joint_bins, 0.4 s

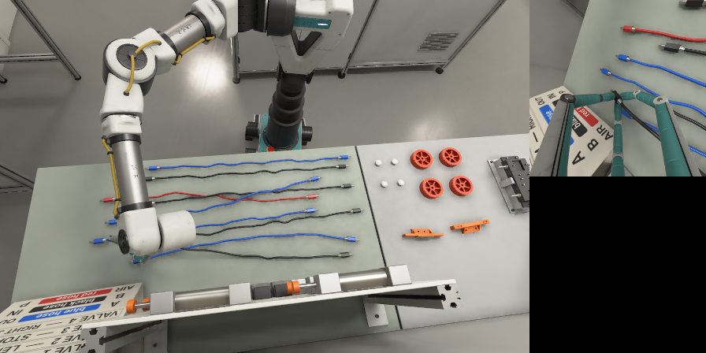R joints 112 36 -124 60 -103 89 110, 693 -465 64, 2 -62 -79, -2 79 -62, 8, tips 0 -12 196, 9 6 199, -7 5 199. Torso joints 291. Base. Camera 797 -125 904, -38 3 -93, -6 100 6

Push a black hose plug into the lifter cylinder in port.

142 139 124 168 114 120 128 88 128 129 128 128 127 127 129 128 126 128 128 128 128
